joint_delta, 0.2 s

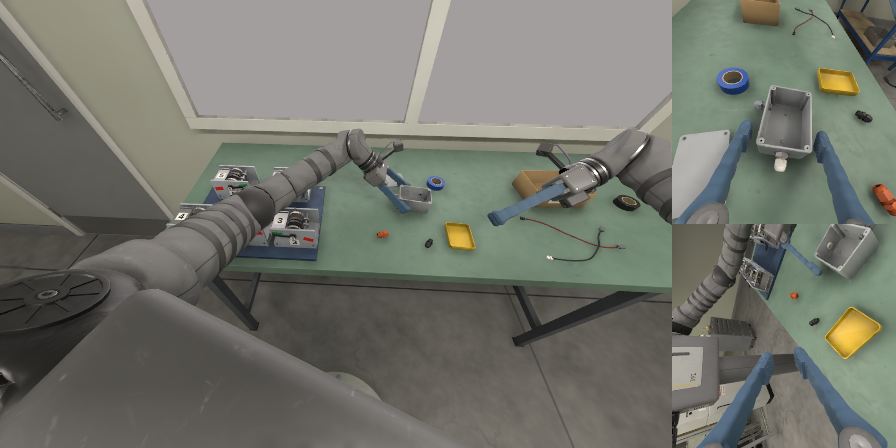R joints 82 32 -85 49 -88 130 93, 569 -178 160, -49 68 -55, 64 -16 -76, 32. L joints 56 20 -48 59 -115 80 -82, 694 42 30, 15 -73 -67, -98 -20 0, 96. Camera 90 30 571, 58 25 -77, 39 -92 0

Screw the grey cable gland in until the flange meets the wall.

L507521501528502515512500
